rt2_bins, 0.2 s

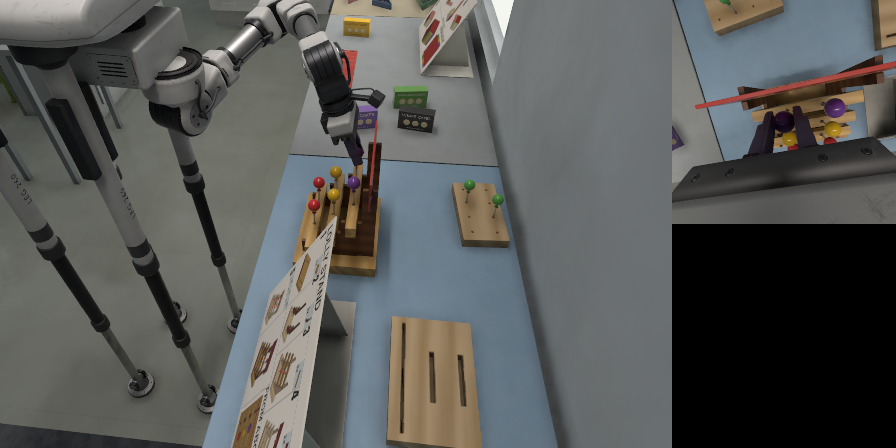R 627 3 231, 32 3 -95, 8 -100 -1, 25. Base. Camera 733 -815 856, -13 69 -71, 98 18 -1

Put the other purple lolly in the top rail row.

0 128 128 124 128 128 128 255 128 128 128
